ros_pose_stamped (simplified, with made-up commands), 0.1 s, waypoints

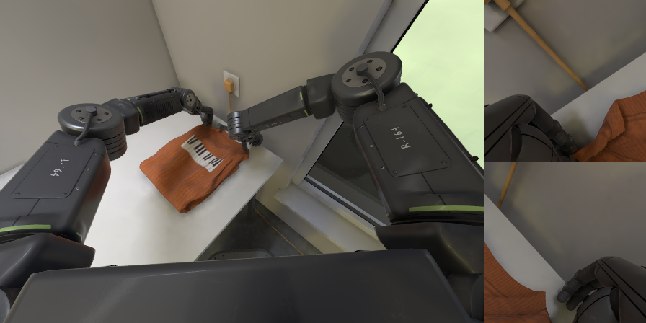R 546 -50 808, -6 5 -100, 80 -60 -8, 33, tips 12 16 104, 17 62 106, 3 62 105, -11 62 102, -23 63 92. L 689 122 800, -7 4 -100, -84 54 8, 0, tips 11 -29 105, 18 -42 105, 2 -42 106, -11 -39 102, -23 -40 92. Base. Head -3 56. Camera 126 -3 1326, 55 -3 -83, -5 -100 0
right_pose: {position: {x: 0.5464, y: -0.0501, z: 0.8078}, orientation: {x: -0.894, y: -0.446, z: 0.017, w: 0.037}}
right_gripper: {position: 0.0325}
right_thumb: {thumb_x: 0.0122, thumb_y: 0.0165, thumb_z: 0.1044}
right_index: {index_x: 0.0173, index_y: 0.0616, index_z: 0.1056}
right_middle: {middle_x: 0.0031, middle_y: 0.0616, middle_z: 0.1052}
right_ring: {ring_x: -0.0106, ring_y: 0.0616, ring_z: 0.1017}
right_little: {little_x: -0.0232, little_y: 0.0635, little_z: 0.0919}
left_pose: {position: {x: 0.6891, y: 0.1220, z: 0.7998}, orientation: {x: 0.480, y: -0.877, z: -0.034, w: 0.021}}
left_gripper: {position: 0.0000}
left_thumb: {thumb_x: 0.0106, thumb_y: -0.0294, thumb_z: 0.1054}
left_index: {index_x: 0.0175, index_y: -0.0416, index_z: 0.1053}
left_middle: {middle_x: 0.0021, middle_y: -0.0419, middle_z: 0.1061}
left_ring: {ring_x: -0.0105, ring_y: -0.0387, ring_z: 0.1021}
left_little: {little_x: -0.0229, little_y: -0.0400, little_z: 0.0922}
base: {forward: 0.0000, left: 0.0000, turn_left: 0.000}
head: {pan: -0.052, tilt: 0.979}

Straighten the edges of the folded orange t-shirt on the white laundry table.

right_pose: {position: {x: 0.5414, y: -0.0498, z: 0.8328}, orientation: {x: -0.892, y: -0.450, z: 0.021, w: 0.039}}
right_gripper: {position: 0.0327}
right_thumb: {thumb_x: 0.0122, thumb_y: 0.0166, thumb_z: 0.1044}
right_index: {index_x: 0.0173, index_y: 0.0615, index_z: 0.1056}
right_middle: {middle_x: 0.0031, middle_y: 0.0615, middle_z: 0.1053}
right_ring: {ring_x: -0.0110, ring_y: 0.0614, ring_z: 0.1023}
right_little: {little_x: -0.0237, little_y: 0.0641, little_z: 0.0915}
left_pose: {position: {x: 0.6883, y: 0.1213, z: 0.8002}, orientation: {x: 0.480, y: -0.877, z: -0.034, w: 0.021}}
left_thumb: {thumb_x: 0.0150, thumb_y: -0.0525, thumb_z: 0.0963}
left_index: {index_x: 0.0168, index_y: -0.0311, index_z: 0.1008}
left_middle: {middle_x: 0.0043, middle_y: -0.0361, middle_z: 0.1028}
left_ring: {ring_x: -0.0104, ring_y: -0.0386, ring_z: 0.1018}
left_little: {little_x: -0.0227, little_y: -0.0404, little_z: 0.0921}
base: {forward: -0.0001, left: 0.0002, turn_left: 0.000}
